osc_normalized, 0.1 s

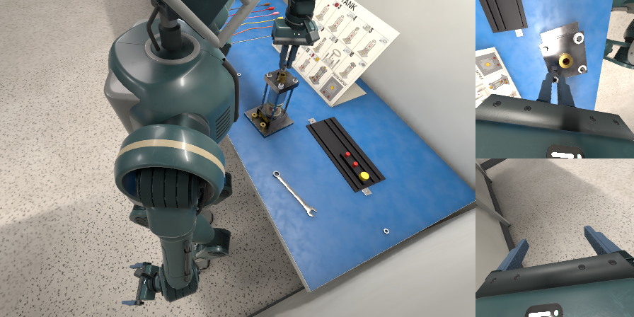R -183 -311 478, -82 -1 -57, -1 100 0, 110. L 305 226 1102, 0 -1 -100, -100 -9 0, 12. Base. Camera 134 -428 1568, 6 55 -84, 100 2 9

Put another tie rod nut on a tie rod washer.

[0.000, 0.000, 0.000, 0.000, 0.000, 0.000, -1.00, 0.000, 0.001, -0.009, 0.001, -0.002, -0.006, 0.85, 0.000, 0.000, 0.000]
